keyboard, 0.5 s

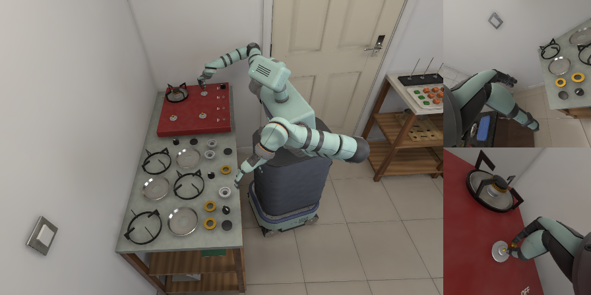R -224 1008 1501, 0 100 0, -72 0 70, 3, tips 13 28 104, 13 49 105, 5 38 53. L 26 733 525, 0 100 0, 86 0 50, 81, tips 13 10 103, 18 -89 104, 3 -90 105. Base. Camera 1118, -7 73 68, 100 9 0

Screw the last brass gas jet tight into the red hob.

R> d1 q30 x3
